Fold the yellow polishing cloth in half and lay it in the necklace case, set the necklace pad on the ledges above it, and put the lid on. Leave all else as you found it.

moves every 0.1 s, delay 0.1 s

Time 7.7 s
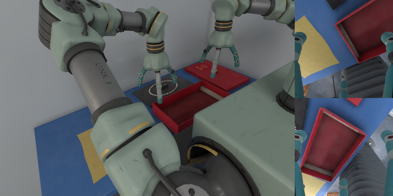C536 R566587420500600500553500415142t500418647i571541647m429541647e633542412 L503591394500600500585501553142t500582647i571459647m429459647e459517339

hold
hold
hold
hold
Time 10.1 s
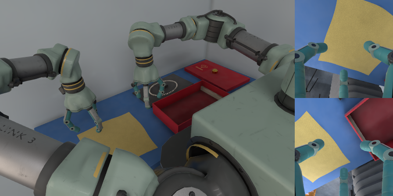C536 R490601387501600500584500445076t500450647i538522647m462522647e558545413 L439603358500600501507499600076t500550647i538478647m462478647e423526293

R465553485 L478551487
R482555492 L490549493
R494549496500499501500 L498541497i502499500m498499500
R499539498t500499500 L502532499
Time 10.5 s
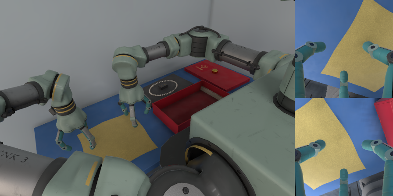C536 R478618381501600500587499451078t500453647i541523646m459523646e544555406 L431619354501600500499500600078t500548647i541477647m459477647e418537288

R501524499 L502519499
L501509499
hold
hold
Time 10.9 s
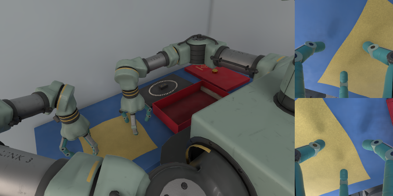C536 R477626381500600500587500451079t500452647i541524646m459524646e543562406 L431626353500600500499500600080t500548647i541476646m459476646e417542289

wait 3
R502499500 L502498500
R503499500 L503497500
hold
R503499500
